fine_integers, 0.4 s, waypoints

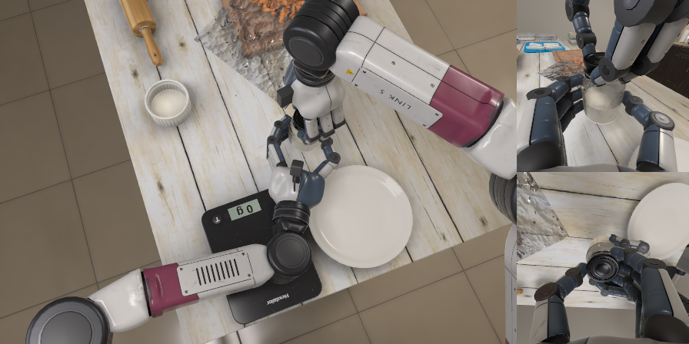R 681 -157 161, -2 -3 -100, -98 -17 2, 43, tips 0 -31 144, 23 19 146, 0 30 146, -23 19 146. L 674 -156 105, 85 -51 -14, -51 -86 0, 52, tips 0 35 144, 23 -35 146, 0 -34 146, -23 -33 147. Camera 407 28 830, 30 -10 -95, -35 -94 -1
68103,-15743,16088,23820,-19971,14,4299,0,-3063,14429,2303,1938,14602,0,3006,14624,-2303,1914,14600,67450,-15604,10478,20644,-5714,17872,5168,0,3495,14422,2303,-3533,14639,0,-3443,14643,-2303,-3349,14651

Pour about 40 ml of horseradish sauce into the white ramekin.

68185,-15847,15868,13537,-28141,26,2810,0,49,13313,2303,285,14001,0,924,14038,-2303,265,13997,67313,-15673,10618,20645,-5738,17880,3717,0,221,13304,2303,-1715,14279,0,-1613,14238,-2303,-1442,14225
